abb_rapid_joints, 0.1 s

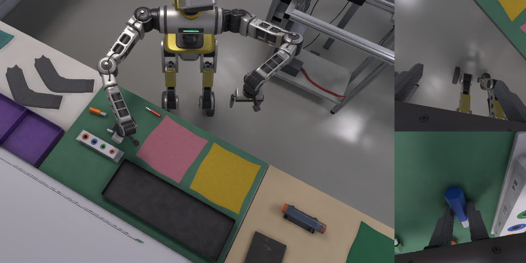R joints 85 35 -100 59 -106 100 -38, 523 -371 18, -22 -44 -87, 89 -46 1, 22. L joints 111 50 -98 97 -75 97 -133, 453 244 195, 0 0 -100, 0 -100 0, 110. Torso joints 385. Base. Camera 1050 -33 1382, -37 4 -93, 2 100 4
T_ROB_R: MoveAbsJ [84.8,34.6,-99.6,58.6,-105.8,100.3,-38.2], vmax, fine, tool0;
T_ROB_R: g_MoveTo 21.9;
T_ROB_L: MoveAbsJ [111.5,50.0,-97.7,96.6,-75.3,97.2,-133.3], vmax, fine, tool0;
T_ROB_L: g_MoveTo 110.0;
Set_torso [385.3];
Set_base [0.0,0.0,0.0];

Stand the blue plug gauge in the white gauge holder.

T_ROB_R: MoveAbsJ [86.6,36.5,-98.5,60.5,-104.7,101.3,-38.4], vmax, fine, tool0;
T_ROB_R: g_MoveTo 0.1;
T_ROB_L: MoveAbsJ [111.5,50.1,-97.6,96.8,-75.3,97.2,-133.3], vmax, fine, tool0;
Set_base [-0.1,0.0,0.0];
